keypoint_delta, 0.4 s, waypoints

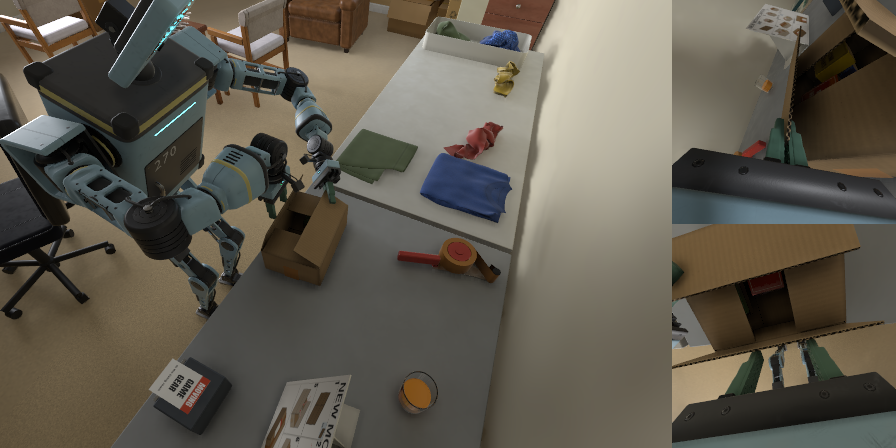R -149 725 649, 0 100 1, -34 1 -94, 60. L 8 774 721, 19 27 -94, -46 87 16, 3. Base. Camera 905, 2 78 63, 100 -3 0

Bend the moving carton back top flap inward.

R536534486503501499502501499 L517471491471525509475539507 B500500500
